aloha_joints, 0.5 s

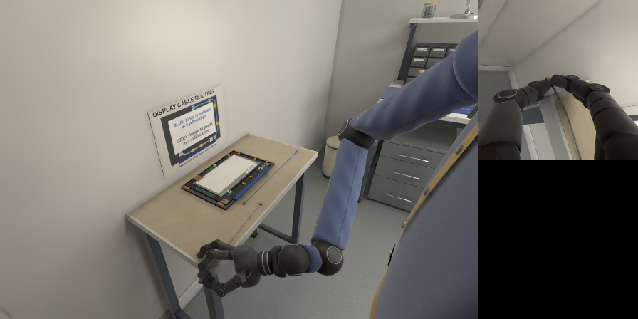R joints 45 29 -121 113 61 -37 69, 568 108 824, 77 55 -33, 55 -30 78, 20, tips 0 -24 177, 15 -3 167, -15 40 178. Torso joints 846. Base. Camera 164 330 1468, 61 -59 -52, -72 -70 -5
[0.793, 0.508, -2.106, 1.967, 1.070, -0.652, 1.198, 0.13, 0.000, -0.024, 0.177, 0.015, -0.003, 0.167, -0.015, 0.040, 0.178, 0.846, 0.000, 0.000, 0.000]

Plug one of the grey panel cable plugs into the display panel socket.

[0.788, 0.501, -2.101, 1.972, 1.076, -0.660, 1.183, 0.11, 0.000, -0.022, 0.175, 0.015, -0.006, 0.166, -0.015, 0.040, 0.178, 0.846, 0.000, 0.000, 0.000]
